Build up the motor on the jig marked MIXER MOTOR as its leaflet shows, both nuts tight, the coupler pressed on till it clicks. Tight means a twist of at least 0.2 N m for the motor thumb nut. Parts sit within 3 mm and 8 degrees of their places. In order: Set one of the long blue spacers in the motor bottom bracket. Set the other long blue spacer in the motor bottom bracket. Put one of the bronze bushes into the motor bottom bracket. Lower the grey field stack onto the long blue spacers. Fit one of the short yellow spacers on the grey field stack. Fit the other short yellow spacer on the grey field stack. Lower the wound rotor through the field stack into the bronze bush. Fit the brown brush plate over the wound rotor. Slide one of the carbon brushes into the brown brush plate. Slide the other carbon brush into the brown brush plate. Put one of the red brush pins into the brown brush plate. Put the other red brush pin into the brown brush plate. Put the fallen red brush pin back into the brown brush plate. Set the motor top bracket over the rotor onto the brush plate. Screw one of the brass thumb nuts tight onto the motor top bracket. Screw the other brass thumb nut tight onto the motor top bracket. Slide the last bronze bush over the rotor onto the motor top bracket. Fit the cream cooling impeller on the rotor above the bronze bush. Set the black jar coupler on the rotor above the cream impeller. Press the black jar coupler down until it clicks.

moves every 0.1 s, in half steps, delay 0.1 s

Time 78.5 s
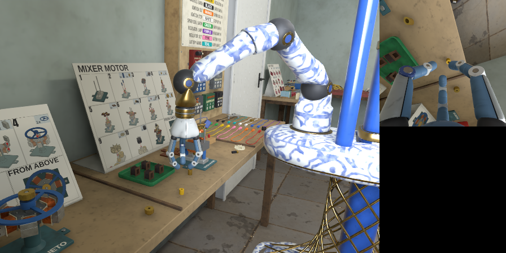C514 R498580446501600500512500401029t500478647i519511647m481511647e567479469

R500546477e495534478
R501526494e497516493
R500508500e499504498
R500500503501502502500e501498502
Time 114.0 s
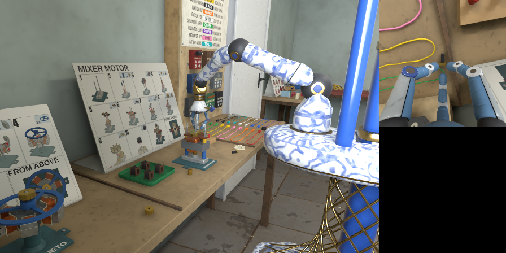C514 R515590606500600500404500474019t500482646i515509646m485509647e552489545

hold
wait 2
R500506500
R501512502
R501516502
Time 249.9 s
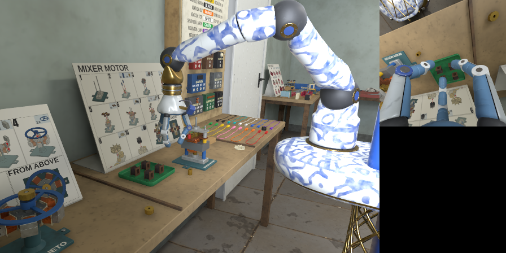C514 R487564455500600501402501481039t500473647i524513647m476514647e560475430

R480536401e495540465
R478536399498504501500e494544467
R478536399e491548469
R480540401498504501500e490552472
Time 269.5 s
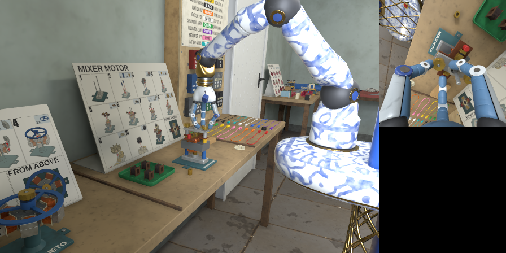C514 R515561504500600500414500551035t500470648i520511646m479512647e561464448

R502500468t500508498i501500500
R530500483
R547500498t500501500
R543500509t500499500m500496499
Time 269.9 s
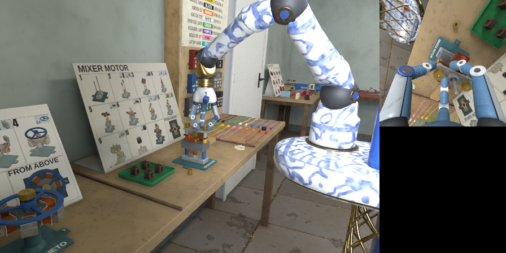C514 R516561499499600500414499551034t500477646i521512646m480519648e564463444

R528500519m502493498
R499500534m502493498
R481500543m500498499
R471500534i496502499m500499500
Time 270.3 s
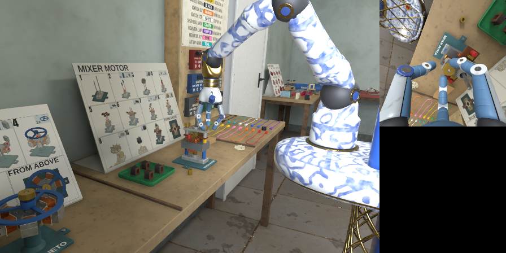C514 R520561503500600500414500551035t500476646i527509647m479512646e566461446

R470500514i493501499
R469500481i495501499e489516486
R473500460t500501500e497512474
R482500455
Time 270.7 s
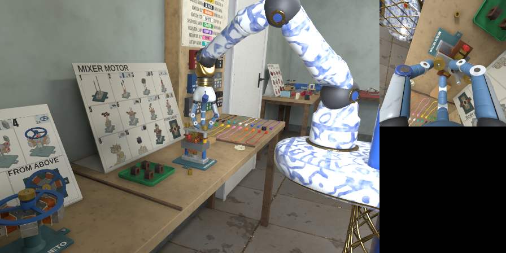C514 R515561504500600500414500551035t500470648i521511646m479512646e561464448

R499502467t500508498i500500501
R532500485
R549498497t500501500i501499500
R543500509m500496500
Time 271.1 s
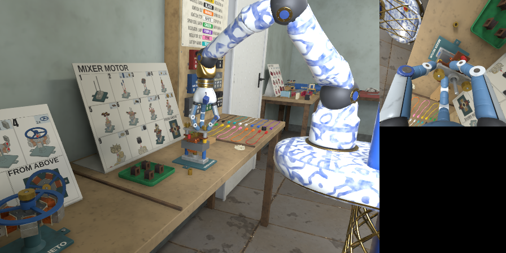C514 R516561499499600500414499551034t500477646i520512647m479519647e564463444

R525500518t500499501m501490499
R499500534t500499500m502493499
R481500543m501498499
R472500532e470522517
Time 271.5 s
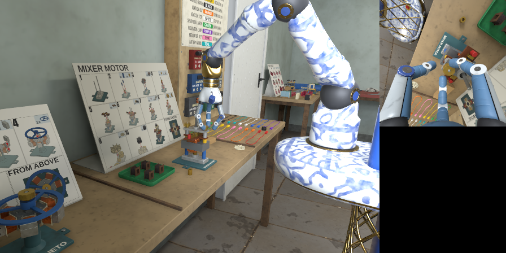C514 R520561503500600500414500551034t500476647i527507647m479511647e566461446

R468500515i491507500m500501500
R471500482i494502499
R472498461
R481500454t500505499i499502500
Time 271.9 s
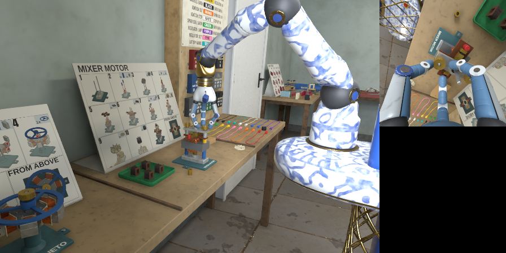C514 R515561505500600500414500551035t500471648i520512646m480512646e561464448

R500502462t500508498i501500500
R531500481
R549498497t500501500
R544500511t500499500m500496499e516486500
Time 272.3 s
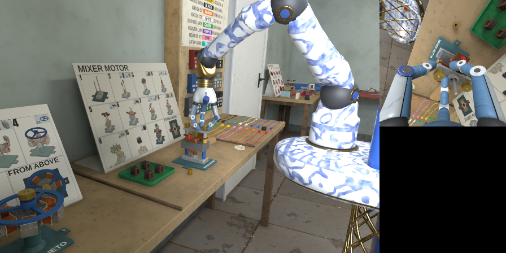C514 R515562498500600500414500551033t500477646i520512646m480517647e564463444

R532500523m499489499
R503500536m501489498
R481500543m500495500
R469500535i495502499m499498500
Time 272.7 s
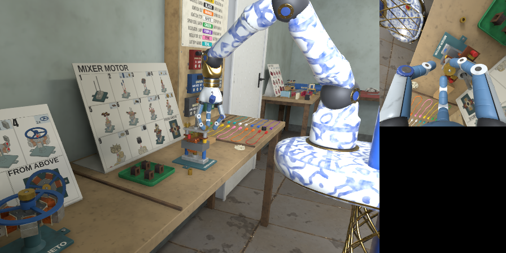C514 R520561503500600500414500551035t500476646i527510647m480513646e565461446

R468500515i492501499
R468500482i496500499
R470500460
R482500455t500505499i500502501
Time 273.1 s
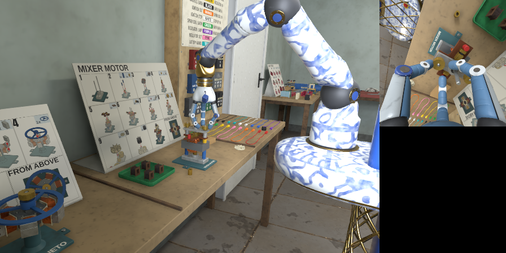C514 R515561505501600500414500551035t500469648i520511646m479511646e561464448

R501500463t500509498e514494473
R532498482e523486481
R545500495t500501500e525480493
R526502513t500499500m500496500e506492508
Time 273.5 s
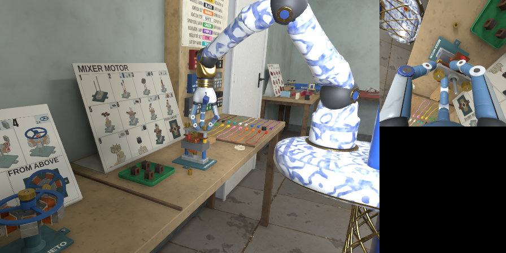C514 R515561498500600500414499551033t500477646i521512647m480517647e564463444

R500502526499494498500m498488500e485506517
R491502520499466498500m498487500
R493500508500434500500m500496500
R500500503500418500500
